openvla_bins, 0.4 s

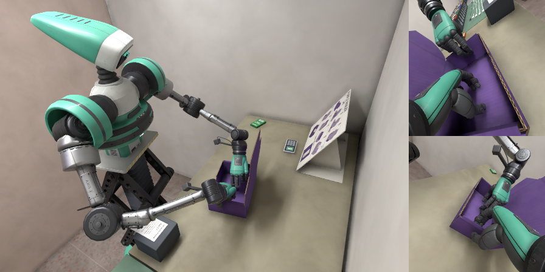R 70 269 930, 13 81 58, 35 -58 74, 13, tips 15 38 122, 23 66 125, 6 66 124, -10 41 59, -21 41 53. L 143 214 1063, 12 83 54, 20 -56 81, 41, tips 14 -19 124, 23 -75 125, 6 -74 125, -10 -40 66, -21 -39 60. Base. Camera 792, -10 -83 -55

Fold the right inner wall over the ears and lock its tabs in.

128 128 128 127 128 129 0 127 116 133 129 135 130 129 136 132 128 128 129 128 128 128 128 128 128 128 128 128 109 129 128 128 128 129 128 128 128 128 128 128 128 128 128 128 128 128 128
